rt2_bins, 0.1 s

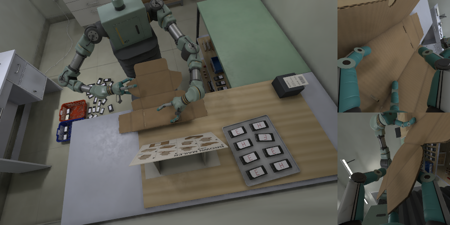R 393 -97 965, 24 97 2, -65 17 -74, 41, tips 0 -28 147, 25 15 147, -24 14 147. L 617 25 889, -16 -75 -64, -14 -63 77, 117, tips 0 68 147, 58 -30 147, -59 -30 147. Base. Camera 1062 -12 1785, -44 4 -90, 36 92 -13

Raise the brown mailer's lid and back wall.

0 137 126 134 133 145 126 185 128 128 128 128 128 128 128 128 128 128 128 128 128 128 128 22 128 128 128 128 128 128 128 127 128 128 128 128
